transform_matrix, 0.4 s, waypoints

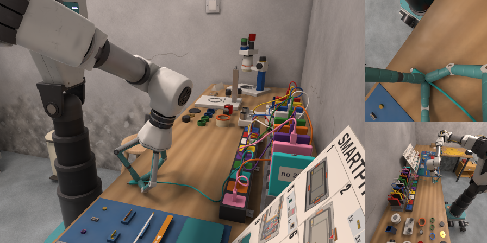R 340 -204 -15, -34 -3 -94, 94 9 -34, 3, tips 0 -9 164, 6 2 167, -8 3 167. Base. Camera 611 -766 409, -23 90 -36, 97 25 -1
matrix: -0.093 0.935 -0.342 0.340 0.996 0.087 -0.032 -0.204 0.000 -0.343 -0.939 -0.015; gripper: 0.003; thumb: 0.000 -0.009 0.164; index: 0.006 0.002 0.167; middle: -0.008 0.003 0.167
base: 0.000 0.000 0.000

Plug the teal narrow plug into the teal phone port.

matrix: -0.093 0.935 -0.342 0.339 0.996 0.088 -0.032 -0.204 0.000 -0.344 -0.939 0.011; gripper: 0.000; index: 0.000 0.000 0.164; middle: -0.003 0.002 0.164
